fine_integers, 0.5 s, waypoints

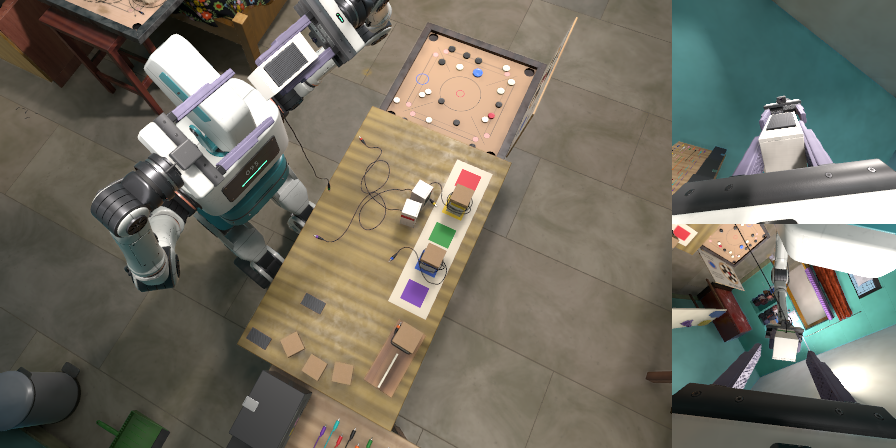R 301 -9 793, 0 99 -12, -81 7 59, 84. L 300 63 787, 0 -99 13, -82 7 57, 49. Base. Camera 719 -214 1416, -26 20 -95, 77 64 -7
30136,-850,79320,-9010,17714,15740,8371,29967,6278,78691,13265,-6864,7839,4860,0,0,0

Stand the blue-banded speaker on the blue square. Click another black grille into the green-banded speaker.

30092,-629,79422,-9073,17633,15585,8371,30010,6256,78687,13267,-6864,7841,3851,-4,4,-1
